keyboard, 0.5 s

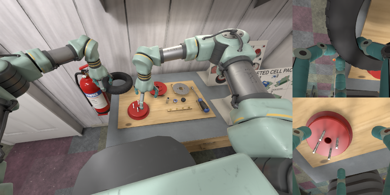R -7 442 370, 0 100 0, 73 0 -69, 110, tips 0 -63 147, 55 32 147, -55 32 147. L -251 433 449, 0 100 0, 70 0 71, 31, tips 0 35 147, 12 -11 143, -15 -10 143. Base. Head -13 49. Camera 555, 0 76 65, 100 0 0

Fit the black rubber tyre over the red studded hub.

R> d95 f2 w30 x34 thumb 0 9 0 index -15 -9 0 middle 16 -9 0 L> d61 r14 s65 x14
